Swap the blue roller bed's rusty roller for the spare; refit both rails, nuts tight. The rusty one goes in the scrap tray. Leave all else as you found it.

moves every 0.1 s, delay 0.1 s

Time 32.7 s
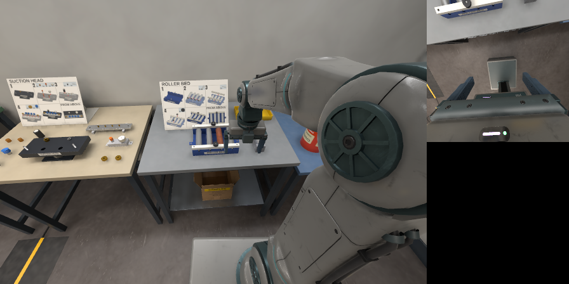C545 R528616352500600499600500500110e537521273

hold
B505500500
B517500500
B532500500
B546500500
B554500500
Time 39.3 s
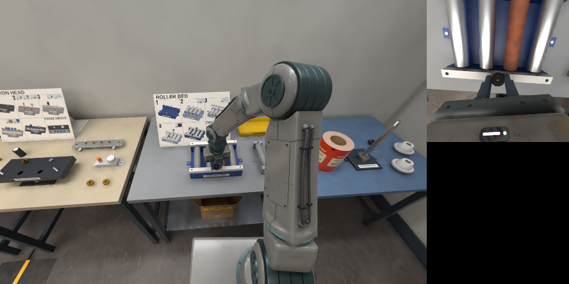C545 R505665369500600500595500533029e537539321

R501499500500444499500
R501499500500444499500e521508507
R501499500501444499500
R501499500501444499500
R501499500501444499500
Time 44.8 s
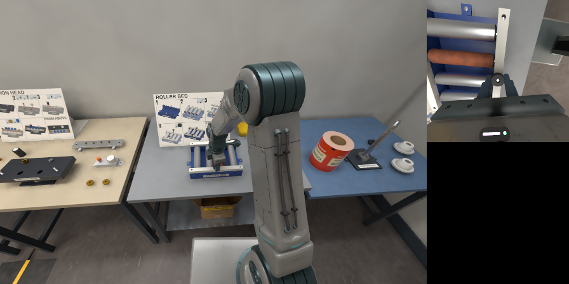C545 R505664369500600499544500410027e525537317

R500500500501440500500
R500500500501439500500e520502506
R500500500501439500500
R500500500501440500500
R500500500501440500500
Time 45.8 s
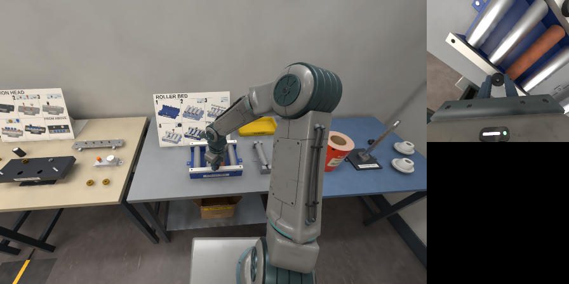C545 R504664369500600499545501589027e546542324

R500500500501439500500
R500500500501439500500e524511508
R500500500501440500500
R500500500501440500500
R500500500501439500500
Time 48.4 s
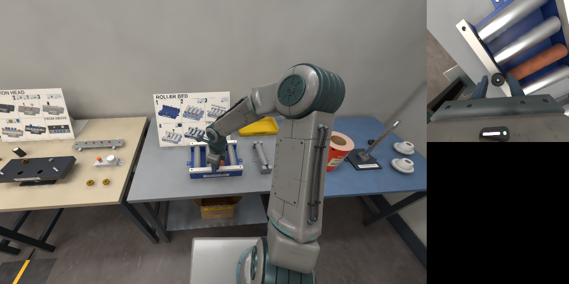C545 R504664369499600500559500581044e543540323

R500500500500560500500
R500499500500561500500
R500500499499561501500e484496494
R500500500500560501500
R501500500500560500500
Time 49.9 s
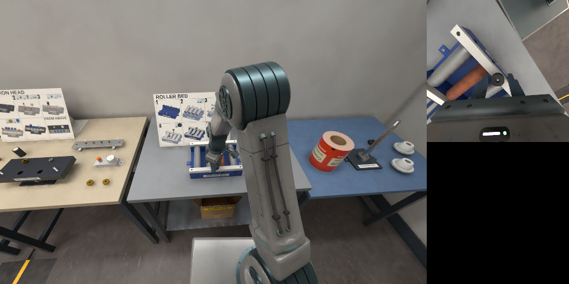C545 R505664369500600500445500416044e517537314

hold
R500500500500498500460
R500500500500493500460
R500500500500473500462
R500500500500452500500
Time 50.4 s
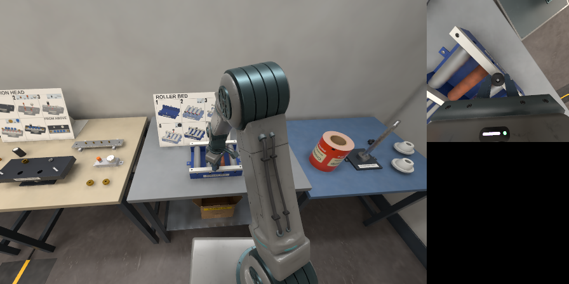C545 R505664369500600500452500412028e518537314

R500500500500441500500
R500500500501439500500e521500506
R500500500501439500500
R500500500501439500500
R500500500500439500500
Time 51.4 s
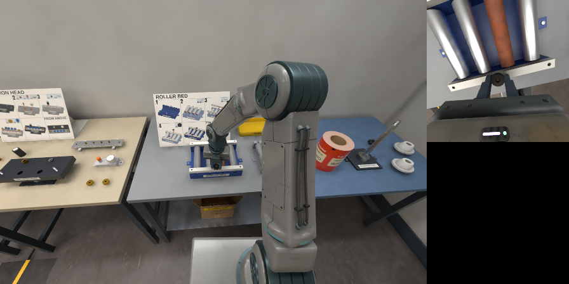C545 R504664369499600500600501500028e535538319

R500500499500440499500
R500500499500439499500
R500500499500439499500
R500500500501439499500e523509509
R500500500501440500500
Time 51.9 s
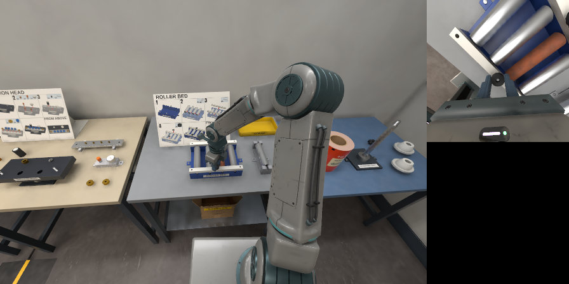C545 R504664369500600500535500594028e548542325

R500500500500440500500
R500500500500439500500
R500500500501439500500
R500500500501440500500
R500500500500440499500e523517509
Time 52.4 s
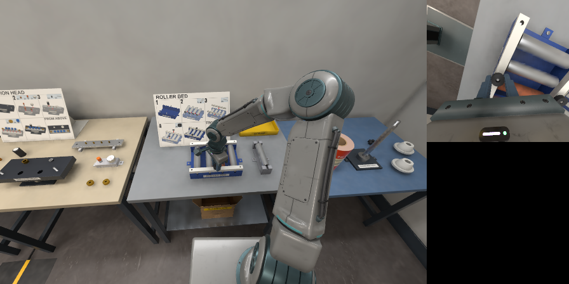C545 R504664369500600500432500573028e560549329

R500500500500439500500
R500500500500443500500
R500500500500464500500
R500500500500486500500
hold
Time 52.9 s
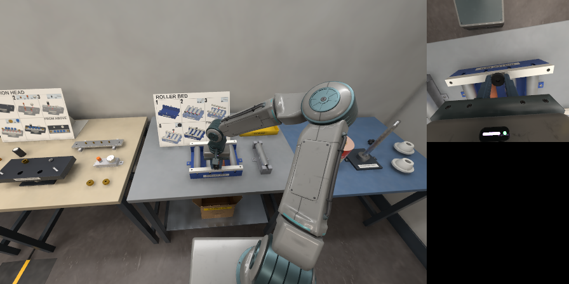C545 R504664369500600500400500496028e567555332

hold
R500500500500502500516
R500500500500508500500
R500500500500528500500
R500500500500548500500e485486493
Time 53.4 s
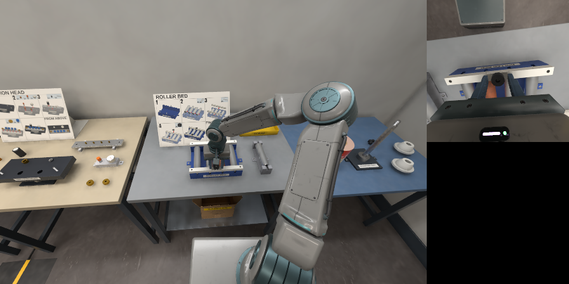C545 R504664369500600500400500498044e567555332

R500500500500558500500
R500500499500560501500
R500499500500561501500
R500499500500561500500
R500500500500561500500e479488492
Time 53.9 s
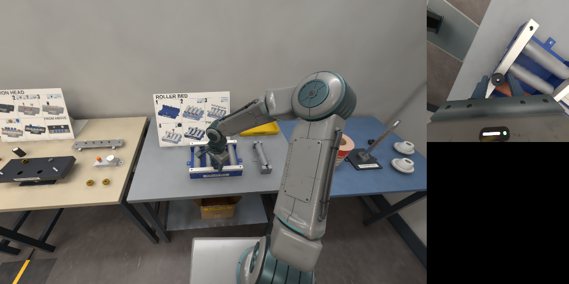C545 R504664369499600500454500589044e554545327

R500500500500560500500
R501500500500560501500
R500499500500561501500
R500500499499561501500
R500500500499560501500
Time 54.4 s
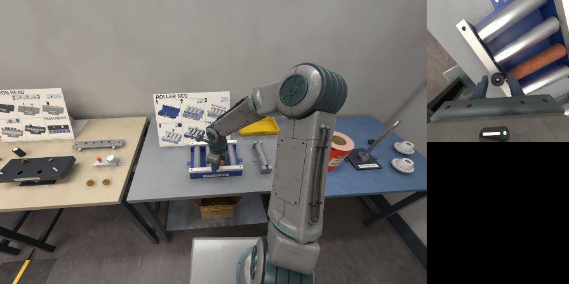C545 R504664369500600501559500581044e543540322

R500500500499560500500
R500499500500560500500
R500500500500561500500
R500500500500561501500e484497495
R500500500500560501500
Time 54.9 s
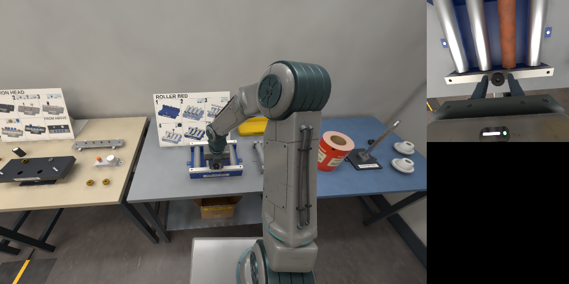C545 R504664369500600500599500483044e533537319

R501500500499560500500
R500500500499561500500
R500500500500561500500
R500500500500560500500
R500500499500560501500
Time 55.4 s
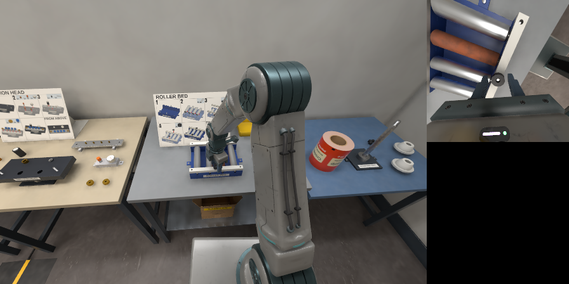C545 R505664369500600500539500408044e525537316

R500500500500560501500
R501500500500556500500e486500495
R500500500500536500500
R500500500500514500500
hold
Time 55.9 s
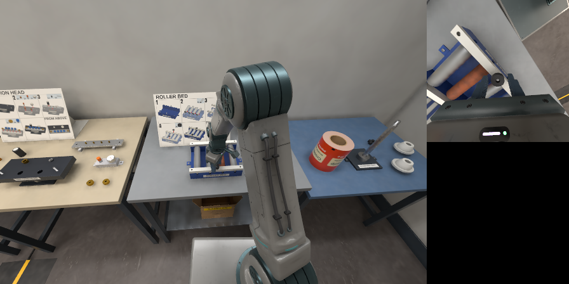C545 R505664369500600500445500416044e517537314

hold
R500500500500498500460
R501500500500493500460
R500500500500473500470
R500500500500452499500
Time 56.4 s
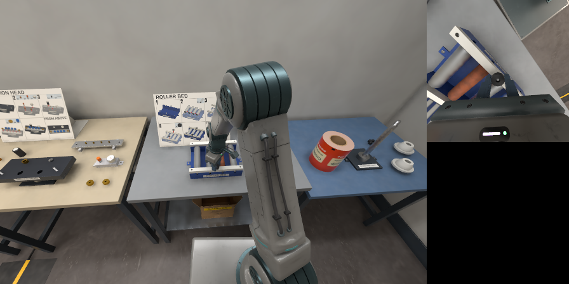C545 R504664369500600500448500414029e518537314

R500500500500441499500
R500500500500439500500
R500500500500439500500
R500500500501439500500e520501506
R500500500501439500500
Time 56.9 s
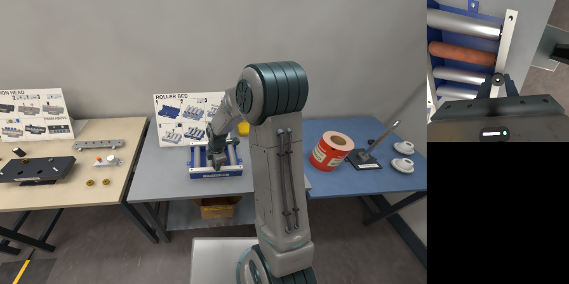C545 R504664369500600500554500416029e527537317

R500500500501440500500
R500500500501440500500
R500499500500439500500
R500499500500439499500
R500499500501439499500e521505507
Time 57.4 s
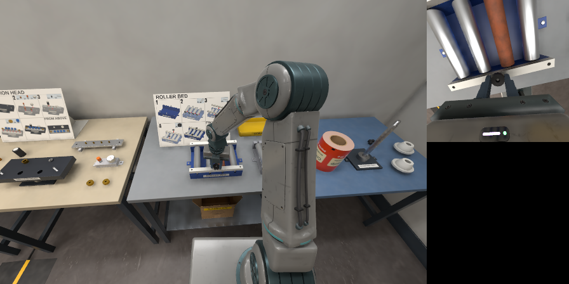C545 R504664369500600500599500511029e537538320

R500500500501440500500
R500500500501440500500
R500500500501439499500
R500500500501439499500
R500500500501440499500
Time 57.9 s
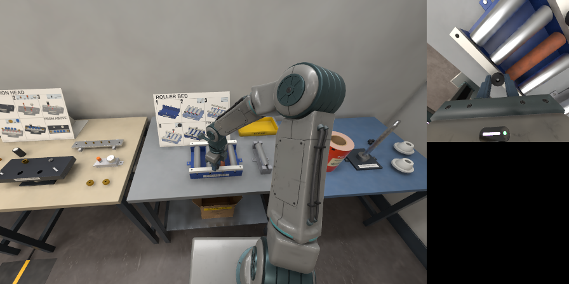C545 R504664369500600500535500594029e548542324

R500500500501440499500e523511509
R500500500501439500500
R500500499500439500500
R500500499500440500500
R500500499500440500500
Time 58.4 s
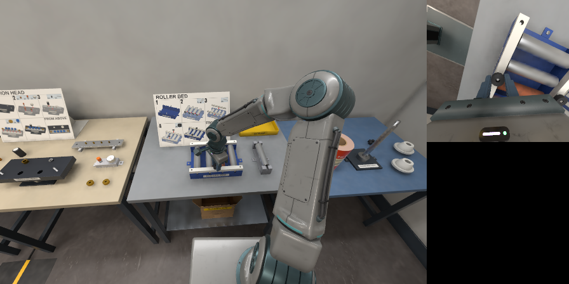C545 R504664369500600500432500573029e560549329

R500500499500439500500
R500500499500443500500e521519508
R500500499500464500500
R500500499500486500500
hold
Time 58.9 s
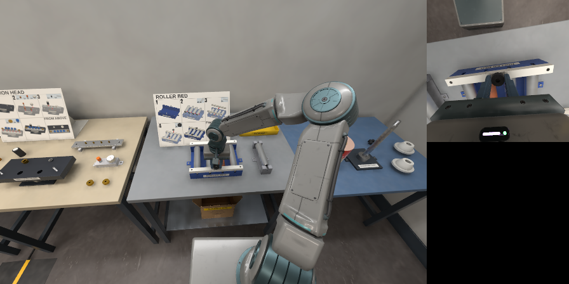C545 R504663369500600500400500496029e568555332

hold
R500500499500503500516
R500500499500508500500
R500500500500527500500
R500500500500548500500
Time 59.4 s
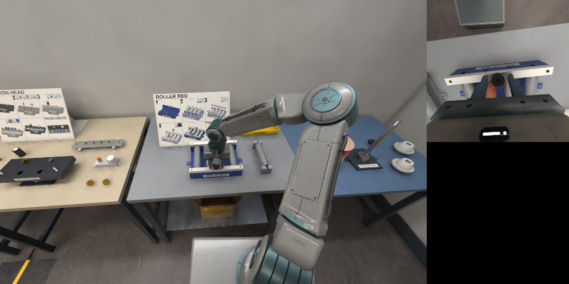C545 R504664368499600500400499503045e566554332

R500499500500559500500e480483492
R500499500500561500500
R501500500500561501500
R500500500500560501500
R500499500500560500500
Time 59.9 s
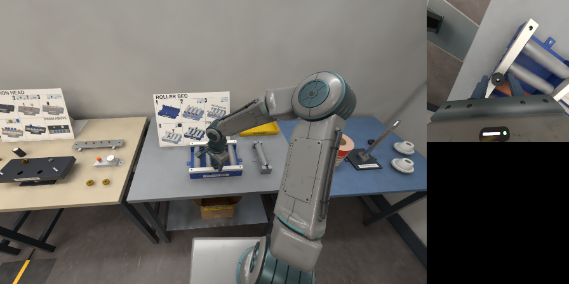C545 R504664369499600500454500589045e555545327

R500499500499561500500
R500500500499561501500e480491493
R500500500500560501500
R500500500500560500500
R499499500500560500500
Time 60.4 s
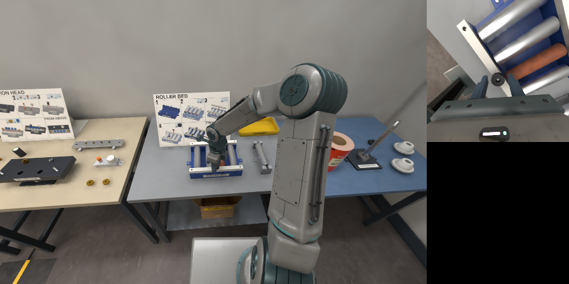C545 R504664369499600500550500587045e545541323

R500500500500561500500
R501500500500561501500e484496494
R500500500499560501500
R500500500499560501500
R500500500500561500500
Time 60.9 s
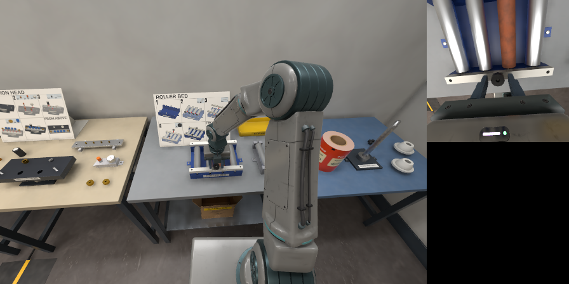C545 R504664369500600500599500484045e533538319

R500500499500561500500
R500499500500560501500
R501500500500560501500
R500500500499560500500
R500500500499560500500
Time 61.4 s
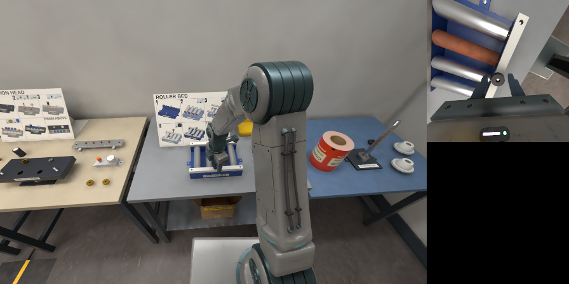C545 R505664369499600500540501408045e525536316

R500500500500561500500e485500495
R501500500500557500500
R500500500500536500500
R500500500500513500500
hold
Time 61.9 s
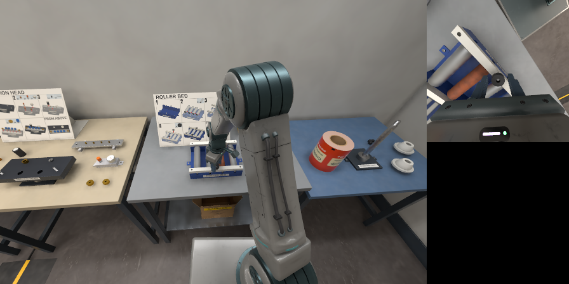C545 R505664369500600500445500416045e517537314

hold
R500500500500498500460
R499500500500493500460
R500500500500473500460
R500500500500452500500
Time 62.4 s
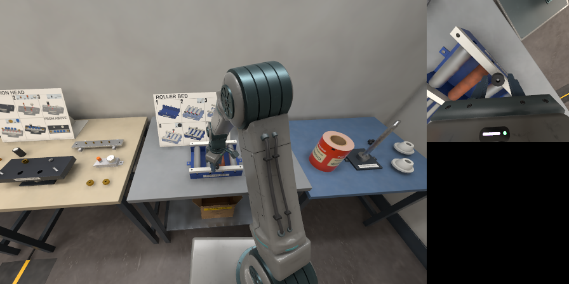C545 R505664369500600500448500414045e518537314

R501499500501441500500
R500499500501439500500
R500499500500440500471
R500499500500440499500
R500499500500439499500e520501506
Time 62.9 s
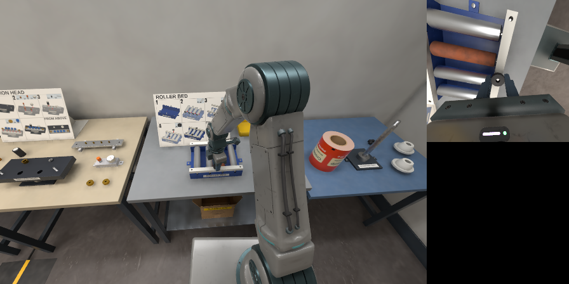C545 R505664369500600500554500416028e527537317

R500499500500439500500
R500499499500440500500
R500499499500440499500
R500498499500439499500
R500498499500439499500
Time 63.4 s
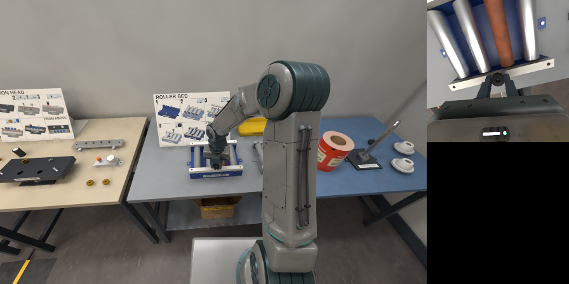C545 R504663369500600500599500511028e537538320

R500498499500439499500e522506507
R500498500501440500500
R500498500501440500500
R500498500501439499500
R500498500500439499500
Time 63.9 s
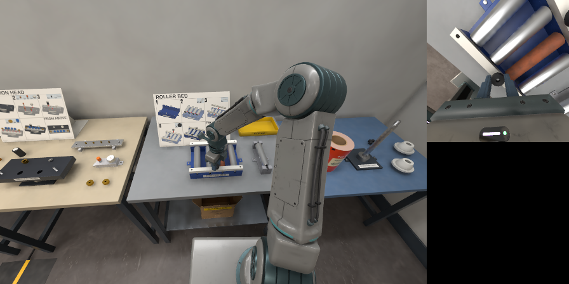C545 R504663369499600500545500589028e547541323

R500498500500440500500
R500498500501440500500e524512508
R500498500501439500500
R500497500500439500500
R500497500500440500500
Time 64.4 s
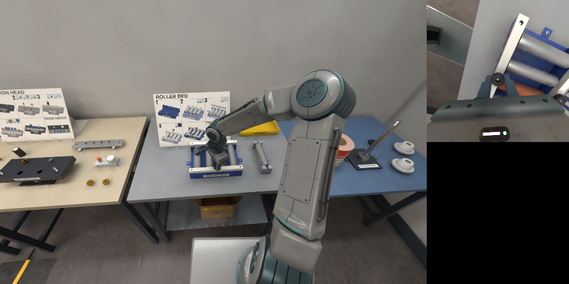C545 R504663369500600500431500573028e560549329

R500500500500440500500
R500501499500443499500e521519509
R500500499501464500500
R500500500500486500500
R500500500
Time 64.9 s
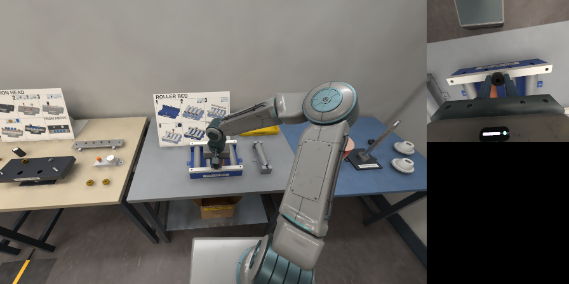C545 R504662369500600500400500495028e568555332

hold
hold
R500496499
R500492499
R500487500
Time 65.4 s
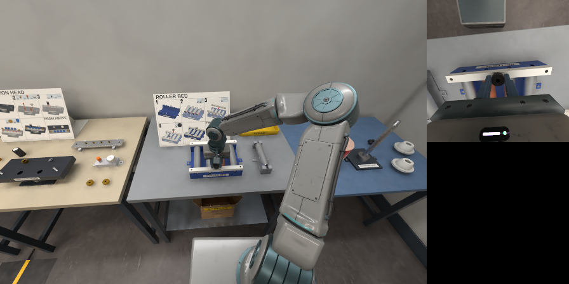C545 R504662369500600500400500494028e568555332

R500485500500504500500
R494487501500521500500
R488490502500539500500
R477493503500550500500
R470496503500555501500
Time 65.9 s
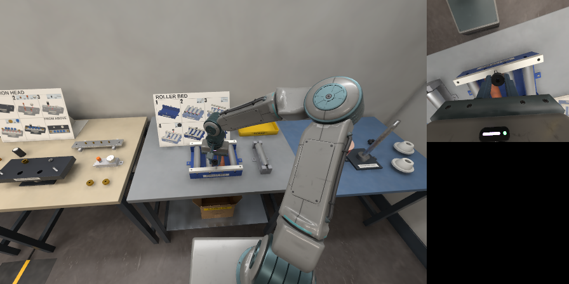C545 R502656369500600500403500523028e564550328

R463498504500557501500e460492504
R460499505500557500500e459496505
R458499505500557500500e457498504
R458499505500557501500
R458499505500557501500
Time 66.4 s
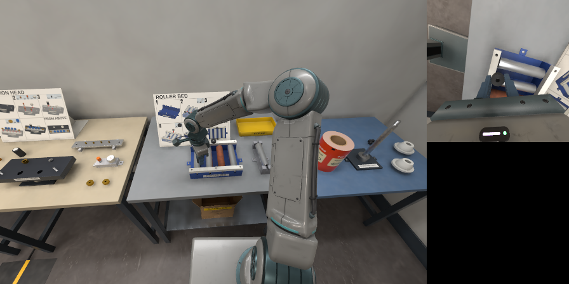C545 R481655372500600500479500598028e539546330

R459500505500557501500
R460503505500557500500
R463508504500557501500
R469524503500557501500
R478539503500555501500e466520509
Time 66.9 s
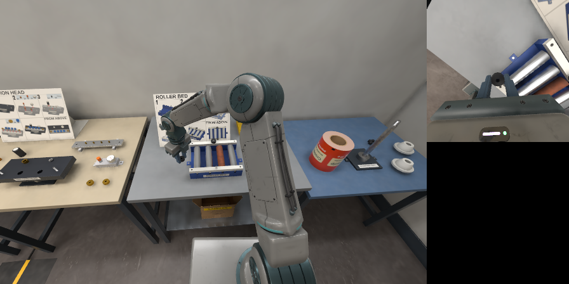C545 R460657374500600500574500567028e517550330

R487547502500546500500
R495545501500535500500
R499533500500520501500
R500521500
R500513500
